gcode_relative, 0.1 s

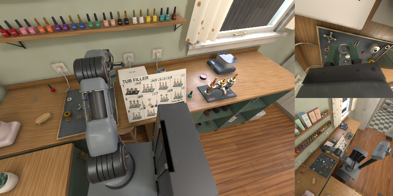R 135 -558 154, 0 0 -100, -55 84 0, 30. Base. Head -95 52. Camera -67 92 739, -5 -61 -79, -100 9 0

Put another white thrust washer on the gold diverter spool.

G91 G1 X-14.0 Y-1.6 Z22.5 A0.2 B-0.1 C5.0 S27.3
